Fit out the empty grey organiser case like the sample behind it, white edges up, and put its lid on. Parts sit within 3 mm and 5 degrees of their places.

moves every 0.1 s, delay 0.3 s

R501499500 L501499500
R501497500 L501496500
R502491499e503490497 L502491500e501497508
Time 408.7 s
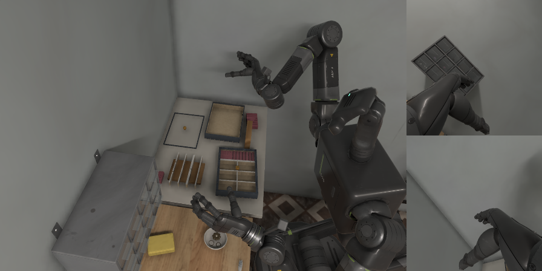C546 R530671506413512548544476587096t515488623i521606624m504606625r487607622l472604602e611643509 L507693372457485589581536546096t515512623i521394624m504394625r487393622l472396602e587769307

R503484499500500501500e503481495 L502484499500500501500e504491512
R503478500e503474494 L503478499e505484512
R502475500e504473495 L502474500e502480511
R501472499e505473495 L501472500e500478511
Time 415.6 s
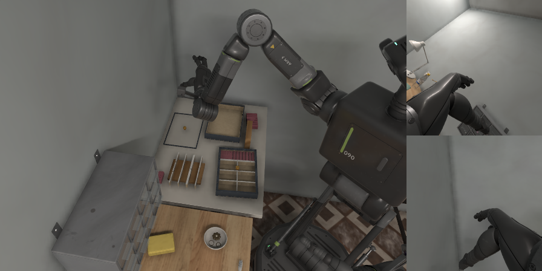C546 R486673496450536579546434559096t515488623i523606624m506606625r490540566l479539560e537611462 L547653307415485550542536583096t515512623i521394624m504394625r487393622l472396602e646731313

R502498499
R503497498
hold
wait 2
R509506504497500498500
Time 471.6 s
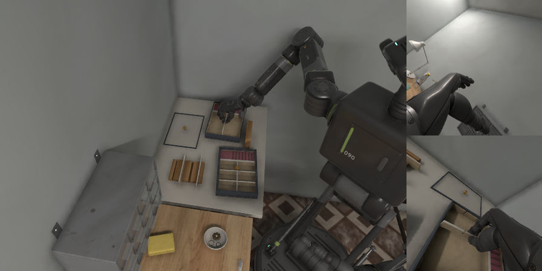C546 R525760521494599510407491535000t515538624i523551626m506554625r490543556l478542551e604660528 L547653307415485550542536583096t515512623i521394624m504394625r487393622l472396602e646732313

R500504499
R500504499
R500504499
R500504499
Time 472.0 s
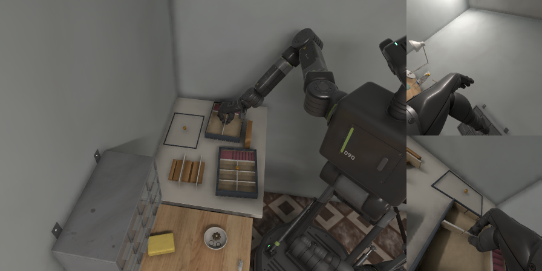C546 R526762521494599510407491535000t515538624i523551626m506554625r490543556l478542551e604662528 L547653307415485550542536583096t515512623i521394624m504394625r487393622l472396602e646732313

R500504499
R500504499
R500502499
hold
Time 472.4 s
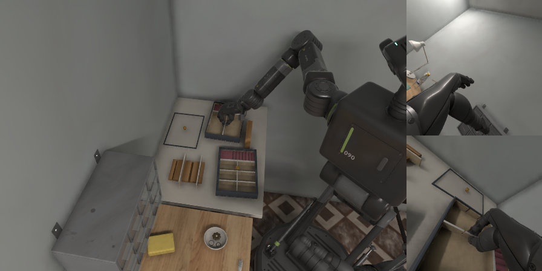C546 R526765521494599510407491535000t515538624i523551626m506554625r490543556l478542551e604664528 L547653307415485550542536583096t515512623i521394624m504394625r487393622l472396602e646732313

hold
Rt503513496i500500499m500497499
Rt501505499i500499500m500499500
Rt500499500i500501500m500501500
Rt500499500
Rt500498500i500503501m500502500
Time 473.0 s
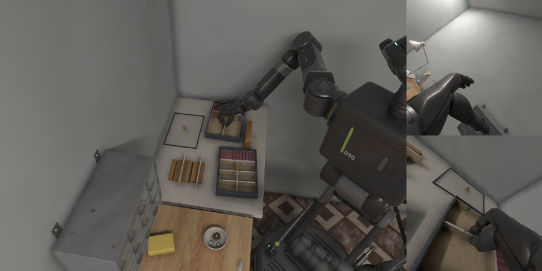C546 R526765521494599510407491535000t514538625i523551626m506554625r490543556l478542551e604665528 L547653307415485550542536583096t515512623i521394624m504394625r487393622l472396602e646732313

Rt501498500i500505501m500503500
Rt501496500i501508501m500505500r500500501l500500501
Rt501496500i500510500m500505500r500498504l501498503
Rt500498500i500506499r500497505l501497504
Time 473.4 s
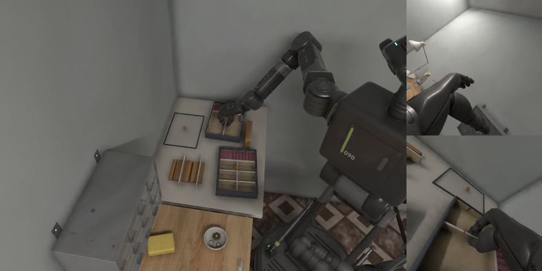C546 R526766521494599510407491535005t514535625i523553626m506556625r490543556l478542551e604665528 L547653307415485550542536583096t515512623i521394624m504394625r487393622l472396602e646732313

Ri500506499r500499506l500499504
Rt500501500i501503499r500500503l500500503
Rr500500502l500500503
Rr500500502
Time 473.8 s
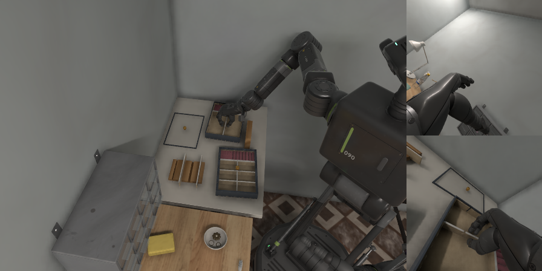C546 R526766521494599510407491535014t515531625i523559626m506561625r490540561l478539555e604665528 L547653307415485550542536583096t515512623i521394624m504394625r487393622l472396602e646732313

R499489498l500500502
R499477497t500499500i500501500m500501500r500500502
R494469490501499502500r500500502l501500501
R487468481502498504500i500501500m500501500
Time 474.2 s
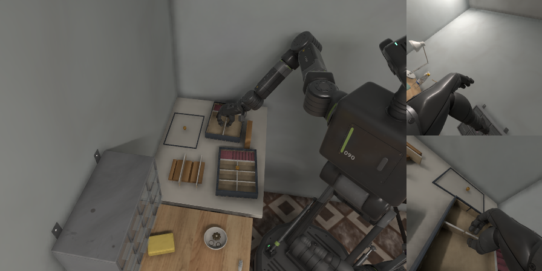C546 R526764521494599510407491535014t515532625i524561625m506561625r490541564l478539558e604664528 L547653307415485550542536583096t515512623i521394624m504394625r487393622l472396602e646732313

R478477469502497507500
R471487460502496509500
R467493457501495509500
R467494456501495508500
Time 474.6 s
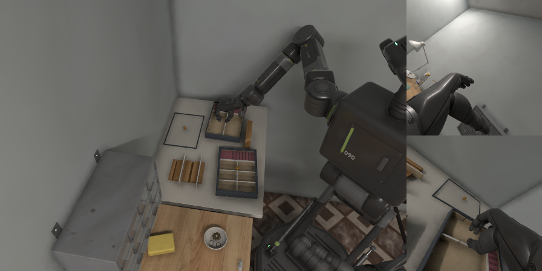C546 R520752514488599512407485532016t515531625i524562625m506562625r490541566l479539559e603659528 L547653307415485550542536583096t515512623i521394624m504394625r487393622l472396602e646732313

R467495456499496507500
R467496456496496504500
R467497457494496501500
R467498457492495498500
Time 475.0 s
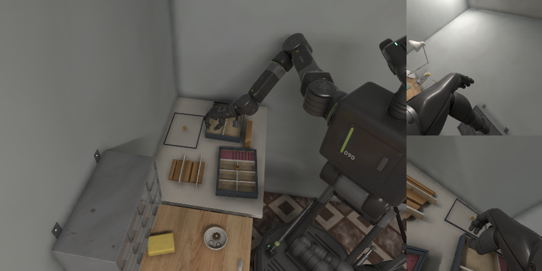C546 R506750496476596512407474526016t515531625i524563625m506563625r490541566l479539559e591669528 L547653307415485550542536583096t515512623i521394624m504394625r487393622l472396602e646732313

R466499458489495495500
R465500459487495494500
R466502460487496493500
R470506463489496493500
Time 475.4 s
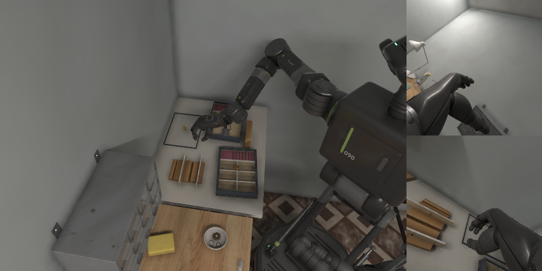C546 R492750478478598498405479523016t515531625i524563625m506563625r490541566l479539559e573671525 L547653307415485550542536583096t515512623i521394624m504394625r487393622l472396602e646732313

R479511472492497496500e464493482
R490516485e474493486
R497512494499500500500
R500504498
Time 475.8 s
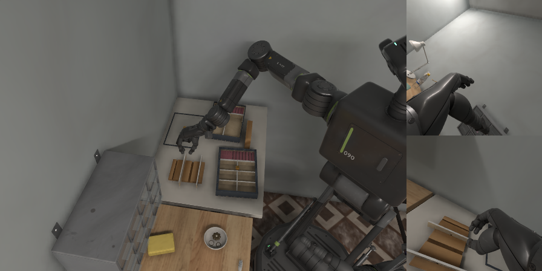C546 R479753462487597482402491520016t515531625i524563625m506563625r490541566l479539559e555669517 L547653307415485550542536583096t515512623i521394624m504394625r487393622l472396602e646731313

R501499500500500500500
hold
hold
R498506499500497500500
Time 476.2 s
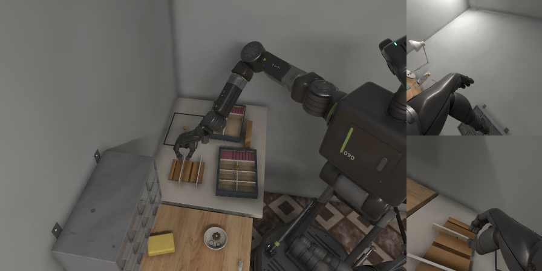C546 R478756461488597481402492520016t515531625i524563625m506563625r490541566l479539559e552668515 L547653307415485550542536583096t515512623i521394624m504394625r487393622l472396602e646731313

R497513499500495500500
R497515498
R498513497500499500500
R499512497
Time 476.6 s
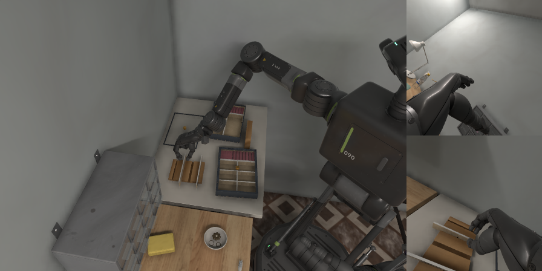C546 R478759460489597480402492516016t515531625i524563625m506563625r490541566l479539559e550668514 L547653307415485550542536583096t515512623i521394624m504394625r487393622l472396602e646731313

R500510497
R500506498
hold
hold
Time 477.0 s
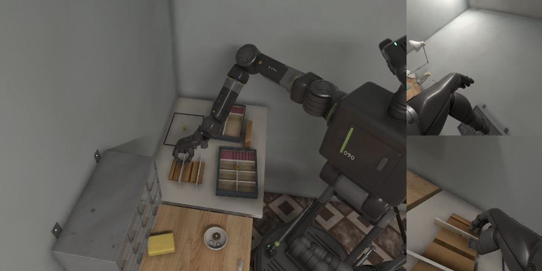C546 R477765460489597480402492515016t515531625i524563625m506563625r490541566l479539559e546669510 L547653307415485550542536583096t515512623i521394624m504394625r487393622l472396602e646731313

Rt500504500i500497500m500497500
Rt500507500i500495500m500495500
Ri500495500m500495500
Rt500506500i500495500m500495500
Rt500501500i500495500m500495500
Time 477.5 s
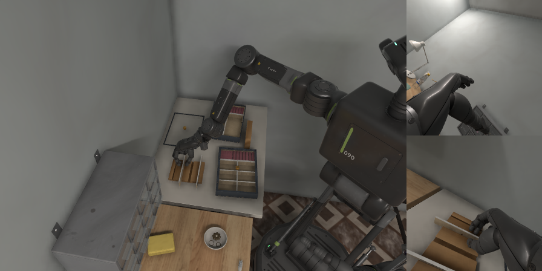C546 R477766459489597480402492515013t515533625i524561625m506561625r490541566l479539559e545669510 L547653307415485550542536583096t515512623i521394624m504394625r487393622l472396602e646731313

Rt500500499i500494500m500495500
Rt500504499i499498500m500499500
Rt501511497i499499499m500499499r500500499l500500499
Rt501516495i499498498m500497497r500500497l500500497
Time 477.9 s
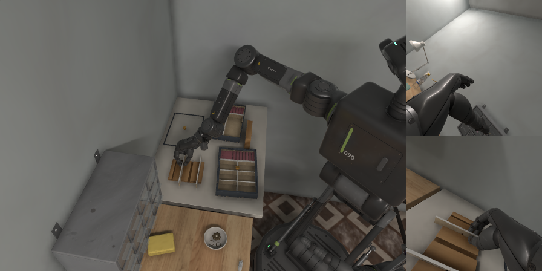C546 R477765459489597480402492515002t515537625i524555626m506555626r490541566l479539559e545669510 L547653307415485550542536583096t515512623i521394624m504394625r487393622l472396602e646731313

Rt502516494i499494497m500494496
R500497499t501514495r500500497l501500497
R500487499t501513496m499493497r500500497
R501476500l501501498
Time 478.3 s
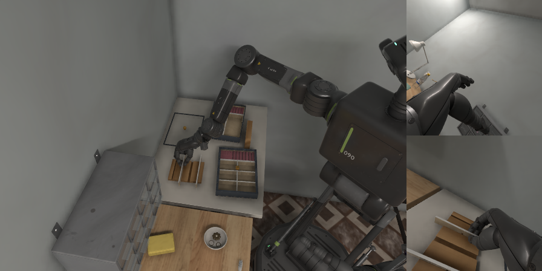C546 R477765459489597480402492515000t515541624i524555626m507555625r490541564l479540557e545669510 L547653307415485550542536583096t515512623i521394624m504394625r487393622l472396602e646731313

R506469505500503501500r500500497l500500498e519494514 Le500500500
R511470511501508501500
R517479518502513501500r499501497l500500498
R520490521501517501500
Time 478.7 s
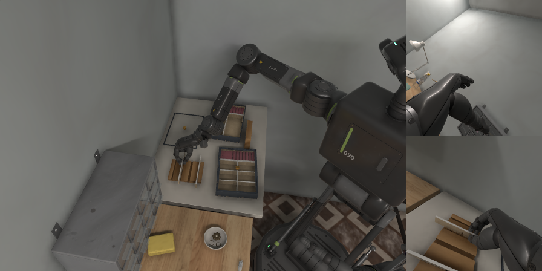C546 R477759460488597480402492516000t515541625i524555625m506555625r491540560l479540555e550667514 L547653307415485550542536583096t515512623i521394624m504394625r487393622l472396602e646731313

R523496524501519501500
R523497525501519501500r500501499l500501499
R523497524502519502500
R523497525502519502500
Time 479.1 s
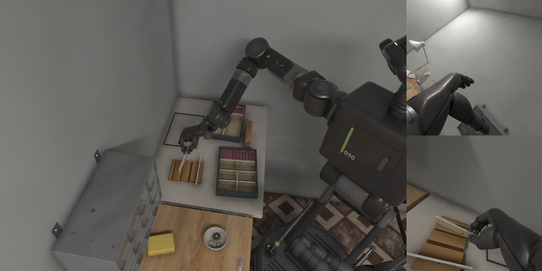C546 R484752468483597484407490536000t515541625i524555625m506555625r490541557l479540552e558665519 L547653307415485550542536583096t515512623i521394624m504394625r487393622l472396602e646731313

R523497525502519501500r500501499l500501499e514500507
R523497525501519500500e515503506
R523497524501519501500
R523498524501519501500
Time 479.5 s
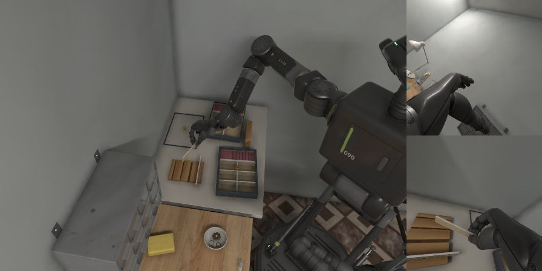C546 R494751480477597492421486560000t515541625i524555625m506555625r490542557l478541552e564665522 L547653307415485550542536583096t515512623i521394624m504394625r487393622l472396602e646731313

R522498524500519500500
R523499525500519500500
R523499526500519500500
R523499526500519500500
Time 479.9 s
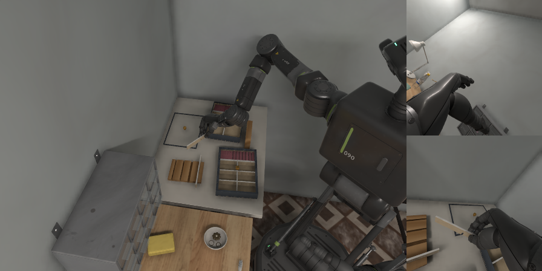C546 R503750491475597500441485579000t515541625i524555625m506555625r490543556l478542551e570665524 L547653307415485550542536583096t515512623i521394624m504394625r487393622l472396602e646732313

R522499525499518500500e518501505
R522500525499518500500e519501505
R523500525498519500500e518502503
R523500525498519500500e521502504
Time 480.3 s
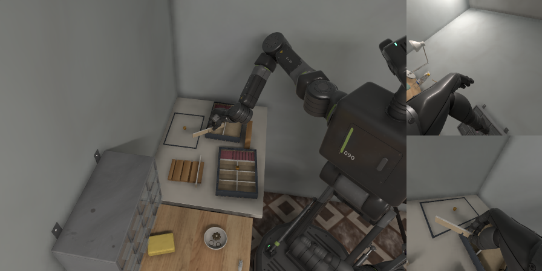C546 R513750502475597506466485593000t515541625i524555625m506555625r490543556l478542551e577664526 L547653307415485550542536583096t515512623i521394624m504394625r487393622l472396602e646731313

R522500525498519500500
R522501526498519500500
R522501525498518500500
R521502523499517500500
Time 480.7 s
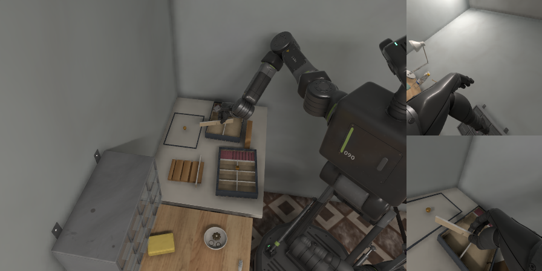C546 R523750514477597510493489599000t515541625i524555625m506555625r490543556l478542551e586665528 L547653307415485550542536583096t515512623i521394624m504394625r487393622l472396602e646731313

R514508517499513499500
R508514509499507499500
R503511503500503500500
hold
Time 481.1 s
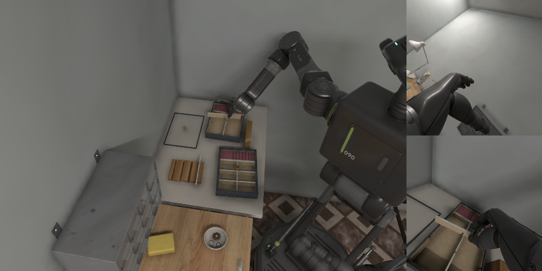C546 R533752525480597513518491598000t515541625i524555625m506555625r490543556l478542551e592665528 L547653307415485550542536583096t515512623i521394624m504394625r487393622l472396602e646731313

hold
hold
hold
hold
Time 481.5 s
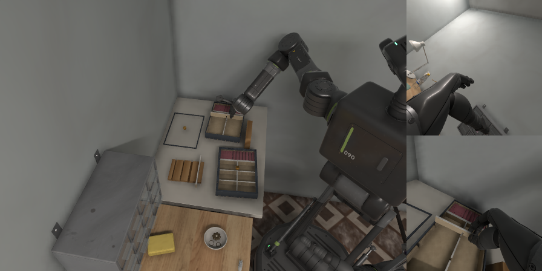C546 R534756527481597513523492597000t515541625i524555625m506555625r490543556l478542551e591666528 L547653307415485550542536583096t515512623i521394624m504394625r487393622l472396602e646731313

R499501497
R498502496499501499500
R498503495
R499503496
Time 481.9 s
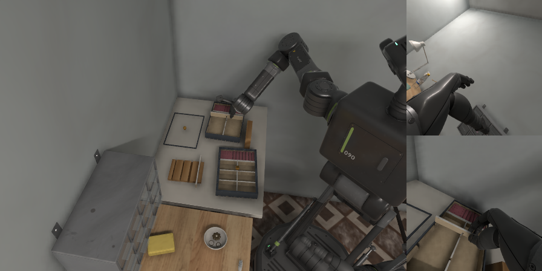C546 R534756526481597513523492597000t515541625i524555625m506555625r490543556l478542551e591666528 L547653307415485550542536583096t515512623i521394624m504394625r487393622l472396602e646731313

R500504497
R500504499
R500503499
R500502500
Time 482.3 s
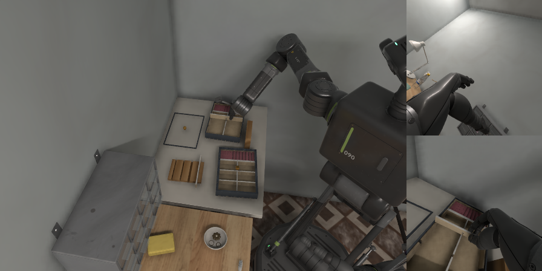C546 R533758525482598512524492597000t515541625i524555625m506555625r490543556l478542551e589667528 L547653307415485550542536583096t515512623i521394624m504394625r487393622l472396602e646731313

R500501502
R501500503
R501500502e503502500
R500500499e502504500
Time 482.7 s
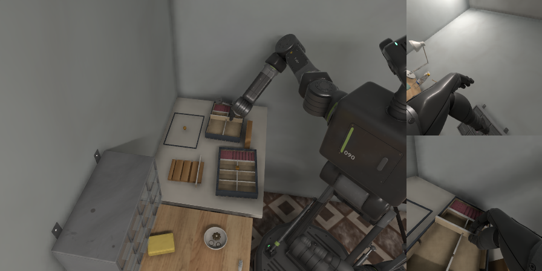C546 R533759526482598512523492597000t515541625i524555625m506555625r490543556l478542551e588668528 L547653307415485550542536583096t515512623i521394624m504394625r487393622l472396602e646731313

R499500497
R499501496t502513495i498493497
hold
R500501498
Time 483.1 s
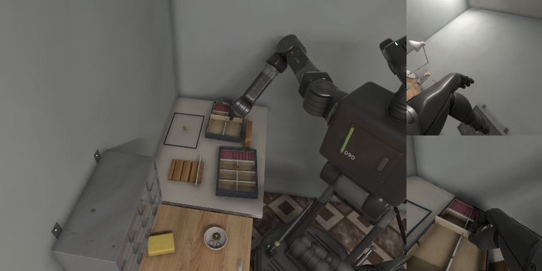C546 R534760526482598512523492597000t515541625i524555625m506555625r490543556l478542551e589668528 L547653307415485550542536583096t515512623i521394624m504394625r487393622l472396602e646731313

R500502500
R500504500
R500504500
R500504499
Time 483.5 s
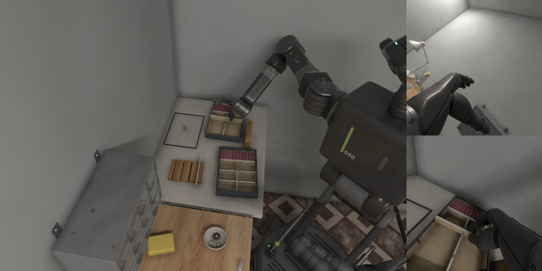C546 R534761526482598512523492597000t515541624i524555625m506555625r490543556l478542551e588669528 L547653307415485550542536583096t515512623i521394624m504394625r487393622l472396602e646731313

R500504499
R500504499
R500504498
R500504498
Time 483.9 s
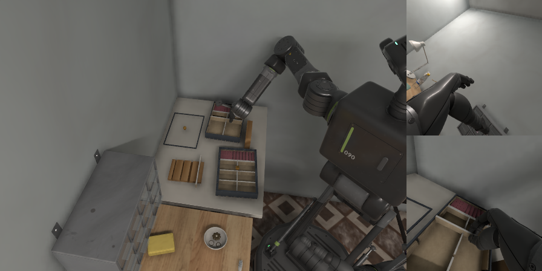C546 R534763526482598512523492597000t515541624i524555625m506555625r490543556l478542551e587670528 L547653307415485550542536583096t515512623i521394624m504394625r487393622l472396602e646731313

R500504499
R500502499
hold
hold
